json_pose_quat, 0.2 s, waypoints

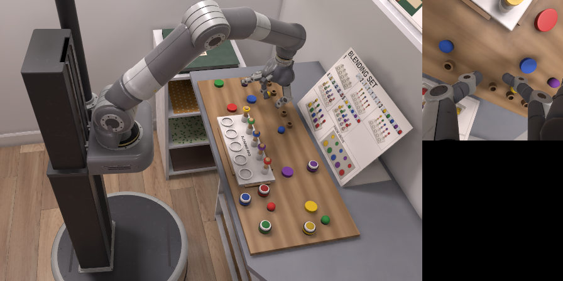R 613 189 86, -2 4 -100, -59 81 4, 36, tips 0 -31 176, 30 124 157, 0 28 178, -30 124 157. Base. Camera 179 -943 1098, 13 67 -73, 99 -12 7
{"arm": {"position": [0.613, 0.189, 0.086], "rotation": [0.005, 0.309, -0.951, -0.021], "gripper": 0.036, "thumb": [0.000, -0.031, 0.176], "index": [0.030, 0.124, 0.157], "middle": [0.000, 0.028, 0.178], "ring": [-0.030, 0.124, 0.157]}, "base": [0.000, 0.000, 0.000]}

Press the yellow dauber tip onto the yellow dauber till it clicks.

{"arm": {"position": [0.613, 0.190, 0.089], "rotation": [0.005, 0.309, -0.951, -0.020], "thumb": [0.000, -0.030, 0.176], "index": [0.030, 0.124, 0.158], "ring": [-0.030, 0.124, 0.158]}}
